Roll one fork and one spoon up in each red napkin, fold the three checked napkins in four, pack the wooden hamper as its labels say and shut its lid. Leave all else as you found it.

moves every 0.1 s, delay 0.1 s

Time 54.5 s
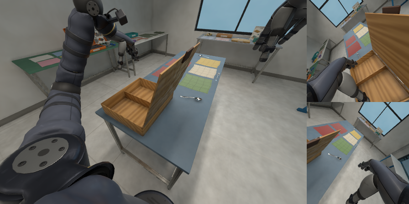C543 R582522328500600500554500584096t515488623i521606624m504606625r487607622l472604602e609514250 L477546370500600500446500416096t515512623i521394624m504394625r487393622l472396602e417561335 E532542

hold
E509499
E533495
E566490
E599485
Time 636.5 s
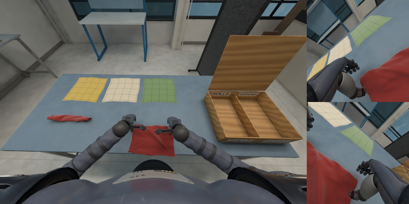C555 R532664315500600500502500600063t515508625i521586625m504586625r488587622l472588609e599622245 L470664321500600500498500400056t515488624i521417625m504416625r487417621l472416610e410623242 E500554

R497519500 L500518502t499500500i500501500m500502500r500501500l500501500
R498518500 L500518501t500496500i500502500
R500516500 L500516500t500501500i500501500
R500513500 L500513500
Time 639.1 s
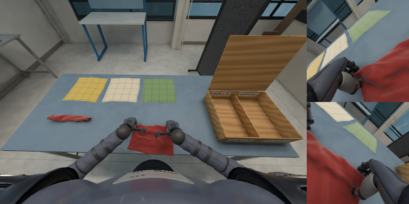C555 R531675315500600500502500600043t515518624i521576625m504576625r488577622l472579609e598623244 L470675321500600500498500400018t516465622i521434624m504430625r487432622l472430610e411624240 E500554

Rt500499501i500499500m500499500r500498500l500498500 Lt500504501i500500501r500503500
Rt500505500i500498500r500494500l500494500 L500501499t500504501i500499500r500501500
Rt501513499i500495500m500498500 Lt499506501i500498500r500497500l500497500
R501502500t501520496i500492499m500496499 Lt499508501i500497500m500499500r500495500l501495500
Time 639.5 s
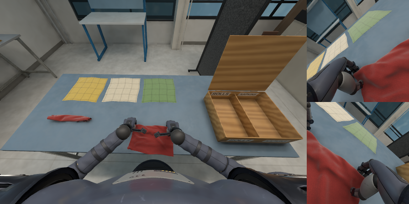C555 R531675315500600500502500600042t515518624i521575625m504576625r488573622l472575609e598623244 L470675321500600500498500400021t516468623i521433625m504431625r487435622l472433610e411624240 E500554

Rt501518496i500491498m500495499r500498500l500498500 Lt500505502i500499501m500500501r500498500l501498500
R500501499t501512497i500492498m500494499r500496500l500496500 L500501499t500500501r500503500l500503500
Rt500506499i500494499m500495500r500495500l500495500 Lt501492499i500504500m500502500
Rt500502500i500497500m500496500r500496500 Lt501487497i500508498m500504499r500504500l500504500
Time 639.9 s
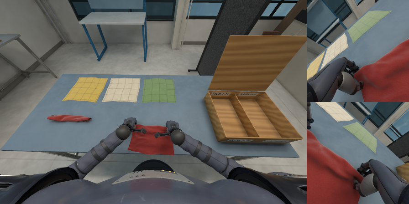C555 R531675314500600500502500600014t516538620i521565623m504569624r488569622l472571609e598623243 L470674320500600500498500400024t515470624i521432626m504430625r487434622l472432610e411624240 E500554

R500500500t500499501r500496500l501496500 Lt501489497m500504499
Rt500503500i500497500m500497500r500497500 Lt501490497i500507498m500504499r500502500l500503500
R500500499t500504499i500496500m500497500r500497500l500497500 L500501499m500503499r500502500
Rt500506499i500495500m500496500r500498500l500497500 Lt500494498i500504499m500503499r500502500l500502500
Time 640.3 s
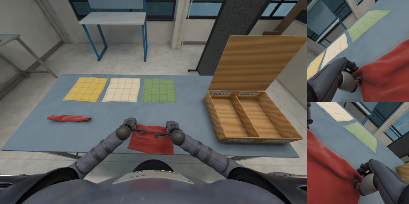C555 R531675314500600500502500600009t516540621i521562623m504565624r488564622l473566609e598623243 L470675320500600500498500400005t516457621i521440623m504435624r487437622l472435610e411624239 E500554

R500500499t500505499m500496500r500497500l500497500 L500500498t500495498i500504499m500503500r500502500l500502500
Rt500505499i500496499r500497500l500497500 Lt501495498r500502500
R500500499t500505499i500495499m500496500r500496500l500497500 Li499504499m500502500
Rl500497500 L500500500t501495499i499505499r500502500l500501500
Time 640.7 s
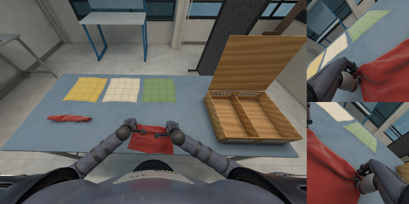C555 R531675314500600500502500600002t516544620i521559624m504561624r488561622l472562609e598623243 L470675320500600500498500400001t516455620i521441624m504438624r487440622l472438610e411624239 E500554

R500500499t500506498i500494498m500497499r500497500 L500500499m500502500
R500501499i499493498m500497499l500497500 Lt501494498i500506499l500502500
R500501498t501507498m500497499r500498500 L500500499t501493498m500502500r500502500
L500501498i500507498m500502499l500502500
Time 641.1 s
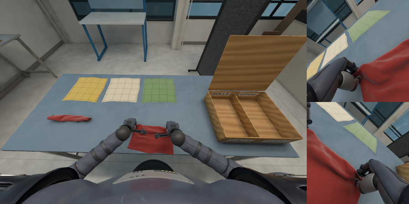C555 R531675313500600500502500600000t516544621i521559624m504560624r488557622l472559609e598623243 L470675319500600500498500400000t516455621i521441624m504440624r487441622l472439610e411624239 E500554

Rm500497499 Lm500503499r500502500
Rt501508497i500492498m500496499r500499500l500499500 L500501499t501492497i499508498l500502500
hold
Ri500491497r500499500 Lr500501500
Rm500496499r500499500l500499500 Li500509497m500503499l501501500
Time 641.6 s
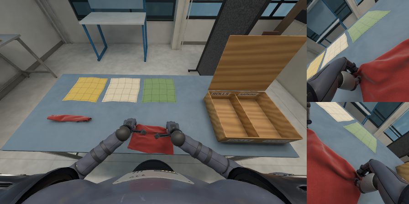C555 R531675313500600501502499600000t516544621i521559625m504559625r488556622l472557609e598623243 L470675319500600500498500400000t516455621i521441625m504441624r487443622l472442610e411624238 E500554

Rt501509497 Lt501491497r500501500
hold
Ri500491497m501496498r500499500 L500501500t501491496r500501500
R500496500 L500497501t501491496l500501500e497498504
R500490502m500495498l500499500 L500491502i499510497
R500486505 L500486504
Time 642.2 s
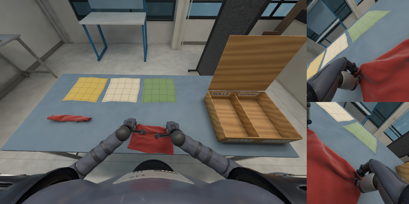C555 R531674313500600500502500600000t517544622i521559625m504559625r488554622l472556609e598623243 L470674319500600500498500400000t516455621i521441625m504442624r487445622l473443610e410624239 E500554

R500484507 L500485505
R501484511t500510496i499490497 L500484507t501490496m500503500
R501485513 L499485510
R501488515r500499500 L499487511r500501500
